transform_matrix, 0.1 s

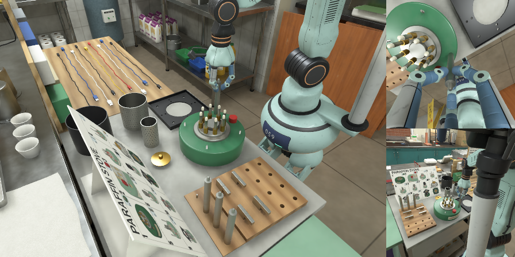R 297 -100 186, 0 1 -100, -89 -45 0, 11, tips 0 -13 146, 12 4 146, -11 9 146. Base. Camera 789 478 627, -43 -64 -64, -83 56 0
matrix: 0.452 -0.892 -0.002 0.297 -0.892 -0.452 0.013 -0.100 -0.013 -0.004 -1.000 0.186; gripper: 0.011; thumb: 0.000 -0.013 0.146; index: 0.012 0.004 0.146; middle: -0.011 0.009 0.146
base: 0.000 0.000 0.000

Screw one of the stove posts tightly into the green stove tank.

matrix: 0.517 -0.856 -0.003 0.297 -0.856 -0.517 0.013 -0.100 -0.012 -0.004 -1.000 0.186; gripper: 0.023; thumb: 0.001 0.012 0.130; index: -0.023 -0.003 0.121; middle: 0.014 -0.020 0.122
